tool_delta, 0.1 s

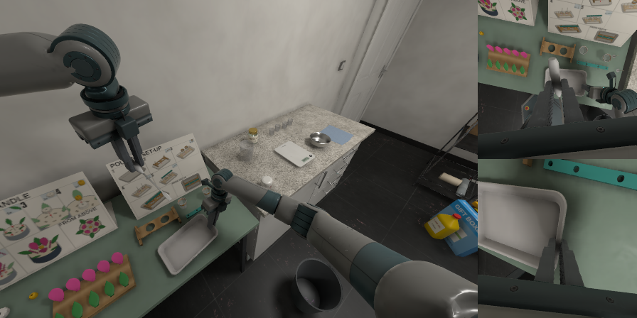R -125 752 393, -24 94 -24, 67 34 66, 9. L -274 311 332, -18 98 12, 53 0 85, 15. Base. Head -6 41. Camera 1638, 0 66 75, 100 0 0

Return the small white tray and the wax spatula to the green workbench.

R499505512499500500491 L500500500500500500485 B500500500
